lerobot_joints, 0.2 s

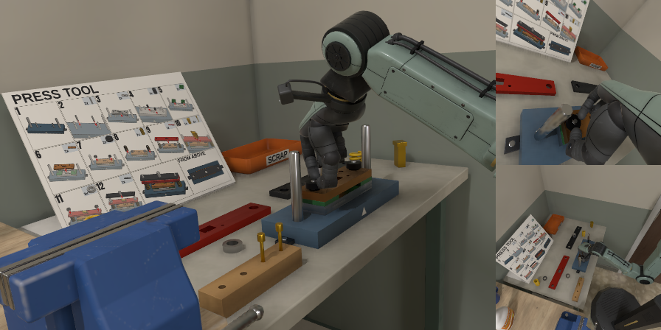R joints -49 -7 128 -24 -92 35, 397 261 71, 1 0 -100, 99 12 1, 10, tips 23 35 129, 24 74 131, 8 54 76, -14 51 67. Torso joints 688. Base. Camera -358 383 306, 97 0 -24, -2 -100 -8
{"j1.pos": -49.4, "j2.pos": -6.9, "j3.pos": 128.4, "j4.pos": -24.2, "j5.pos": -91.9, "j6.pos": 35.0, "grip.pos": 9, "thumb_x.pos": 23.4, "thumb_y.pos": 34.8, "thumb_z.pos": 129.5, "index_x.pos": 24.0, "index_y.pos": 74.4, "index_z.pos": 130.6, "middle_x.pos": 8.0, "middle_y.pos": 54.2, "middle_z.pos": 75.7, "ring_x.pos": -13.6, "ring_y.pos": 51.3, "ring_z.pos": 67.0, "t1.pos": 687.8, "forward.pos": 0.0, "left.pos": 0.0, "turn_left.pos": 0.0}

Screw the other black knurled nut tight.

{"j1.pos": -49.5, "j2.pos": -6.7, "j3.pos": 128.2, "j4.pos": -24.4, "j5.pos": -92.0, "j6.pos": 35.2, "grip.pos": 10, "thumb_x.pos": 24.0, "thumb_y.pos": 34.0, "thumb_z.pos": 129.2, "index_x.pos": 24.1, "index_y.pos": 75.3, "index_z.pos": 130.5, "middle_x.pos": 8.0, "middle_y.pos": 53.4, "middle_z.pos": 76.2, "ring_x.pos": -13.6, "ring_y.pos": 51.4, "ring_z.pos": 66.9, "t1.pos": 687.8, "forward.pos": 0.0, "left.pos": 0.0, "turn_left.pos": 0.0}
